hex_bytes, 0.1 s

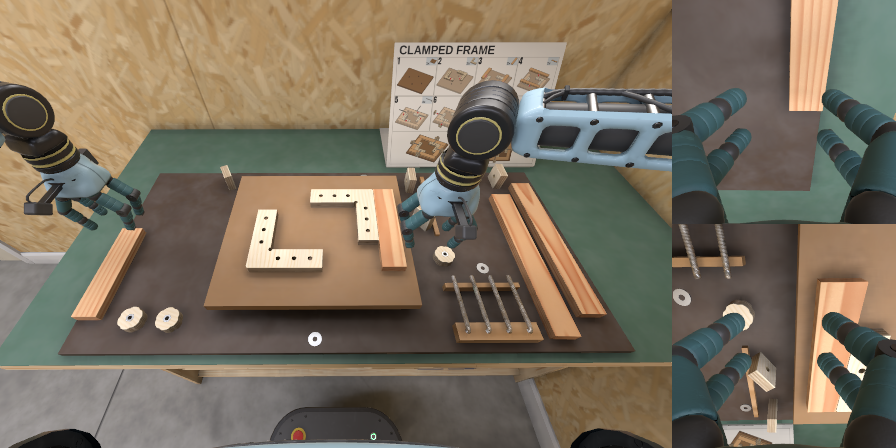R 166 398 289, -1 100 1, -100 -1 0, 57, tips 19 -37 131, 19 36 131, -19 36 131, -19 -36 131. L -426 415 339, 1 100 -1, -100 1 0, 55, tips 19 36 131, 19 -36 131, -19 -36 131, -19 37 131. Base. Head 0 52. Camera 527, 0 79 61, 100 0 0

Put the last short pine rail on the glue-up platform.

7C96C578880780A80D7CE8008008008008008008008008008008008007F183E8498008008007FD800800800800800800800800800800800800800800800800800
